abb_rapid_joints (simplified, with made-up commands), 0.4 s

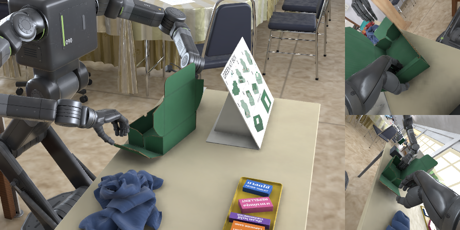R joints 29 75 -47 113 124 -42 -84, 371 -225 117, 24 31 -92, 7 94 34, 23, tips 15 27 125, 21 65 125, 4 66 126, -13 67 121, -28 68 109. L joints 64 44 -86 94 95 -51 -59, 430 125 23, 11 4 -99, 12 99 6, 34, tips 15 -22 125, 21 -71 126, 4 -71 125, -13 -72 122, -28 -74 109. Torso joints 314. Base. Camera 1129 -1319 869, -40 79 -46, 89 45 0
T_ROB_R: MoveAbsJ [29.2,74.7,-47.3,112.7,124.0,-42.1,-83.7], v10, fine, tool0;
T_ROB_R: g_MoveTo 23.0;
T_ROB_R: Set_thumb [14.7,27.5,124.6];
T_ROB_R: Set_index [21.4,65.2,125.2];
T_ROB_R: Set_middle [3.9,65.7,125.5];
T_ROB_R: Set_ring [-12.6,66.6,121.5];
T_ROB_R: Set_little [-27.6,68.4,109.3];
T_ROB_L: MoveAbsJ [64.3,44.1,-86.0,94.0,94.9,-50.9,-59.3], v10, fine, tool0;
T_ROB_L: g_MoveTo 33.7;
T_ROB_L: Set_thumb [14.7,-22.4,124.7];
T_ROB_L: Set_index [21.0,-71.3,125.8];
T_ROB_L: Set_middle [3.9,-71.0,125.5];
T_ROB_L: Set_ring [-12.9,-71.5,121.7];
T_ROB_L: Set_little [-27.7,-73.7,109.0];
Set_torso [314.0];
Set_base [0.0,0.0,0.0];

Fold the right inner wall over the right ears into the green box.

T_ROB_R: MoveAbsJ [25.9,72.2,-46.4,104.0,130.8,-49.1,-91.2], v100, fine, tool0;
T_ROB_R: g_MoveTo 22.6;
T_ROB_R: Set_thumb [14.1,27.7,124.6];
T_ROB_R: Set_index [21.3,65.2,125.1];
T_ROB_R: Set_middle [3.9,66.3,125.6];
T_ROB_R: Set_ring [-12.6,66.7,121.4];
T_ROB_R: Set_little [-27.6,68.6,109.4];
T_ROB_L: MoveAbsJ [65.0,41.8,-87.0,92.4,94.0,-52.8,-57.2], v30, fine, tool0;
T_ROB_L: g_MoveTo 52.0;
T_ROB_L: Set_thumb [14.7,-13.2,124.4];
T_ROB_L: Set_index [21.0,-80.7,125.5];
T_ROB_L: Set_middle [3.8,-80.5,125.1];
T_ROB_L: Set_ring [-12.9,-81.3,121.8];
T_ROB_L: Set_little [-27.7,-81.3,109.1];
Set_base [0.1,0.0,0.0];
